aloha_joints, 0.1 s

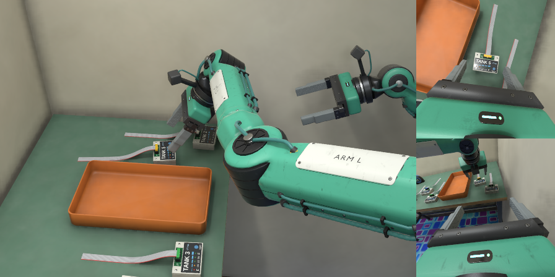R joints 17 15 -22 105 -132 49 -25, 645 -50 138, 63 70 -35, 74 -67 -2, 110. L joints 67 11 -73 48 30 -85 -86, 818 208 73, 32 47 -82, 82 -58 0, 87. Torso joints 687. Camera 83 722 788, 59 -50 -63, -64 -77 1
[1.168, 0.192, -1.277, 0.844, 0.527, -1.483, -1.505, 0.79, 0.290, 0.256, -0.380, 1.829, -2.300, 0.850, -0.442, 1.00, 0.687]

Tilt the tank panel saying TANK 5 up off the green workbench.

[1.165, 0.175, -1.278, 0.784, 0.524, -1.442, -1.522, 0.79, 0.290, 0.256, -0.381, 1.828, -2.298, 0.849, -0.444, 1.00, 0.686]
